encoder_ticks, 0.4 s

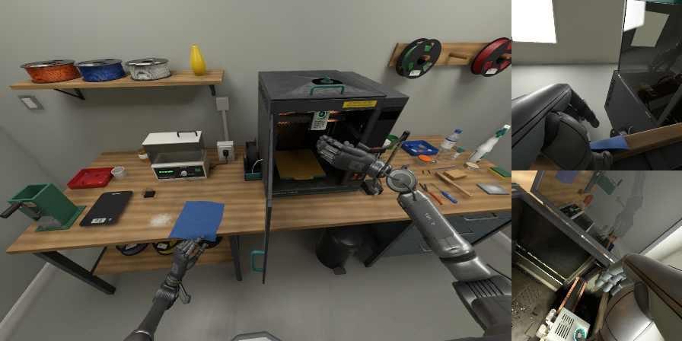R joints 13 46 111 -90 28 54, 702 -372 390, 100 1 7, -1 100 0, 93, tips 18 0 148, 25 111 149, 5 111 149, -14 111 145, -33 112 128. L joints 8 8 40 156 -84 -145, 556 195 -6, 77 -64 -7, -9 0 -100, 27, tips 18 -25 148, 18 -87 149, 8 -52 89, -11 -47 79, -26 -46 71. Torso joints 791. Camera 139 -9 769, 75 -7 -65, -9 -100 0
2195,2571,3311,1023,2368,2661,93,18,0,148,25,111,149,5,111,149,-14,111,145,-33,112,128,2143,2134,2503,3818,1088,393,27,18,-25,148,18,-87,149,8,-52,89,-11,-47,79,-26,-46,71,791

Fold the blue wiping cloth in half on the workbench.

2194,2572,3312,1024,2367,2661,93,18,0,148,25,111,149,5,111,149,-14,112,145,-32,112,128,2192,2138,2428,3821,1052,376,26,18,-25,148,18,-87,149,8,-52,88,-12,-47,79,-25,-46,71,791
